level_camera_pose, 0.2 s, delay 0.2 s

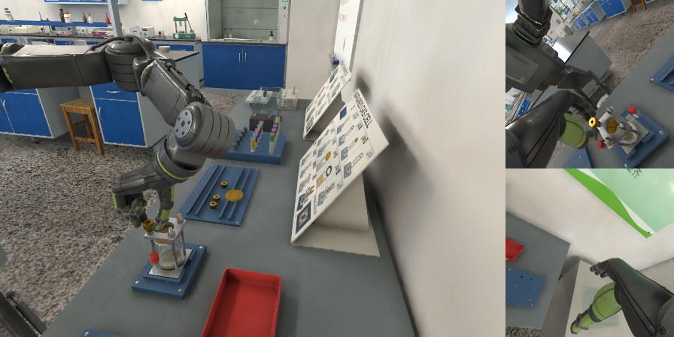R -298 44 40, 0 100 0, 90 0 -44, 96, tips 15 -12 123, 21 106 124, 4 106 125, -13 107 122, -28 104 102. L -180 330 407, -14 99 -8, 92 9 -38, 21, tips 15 -29 124, 23 -65 125, 7 -64 125, -10 -40 66, -22 -39 59. Base. Camera 467, 1 48 88, 100 -1 0
R426511260500600500590500456096t500500500i500500500m500500500r500500500l500500500 L455582352486599492592509462021t500500500i500500500m500500500r500500500l500500500 B500500500

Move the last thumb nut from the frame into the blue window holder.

L455582352487599494588509453010t500494500i500507500m499502500l501501499
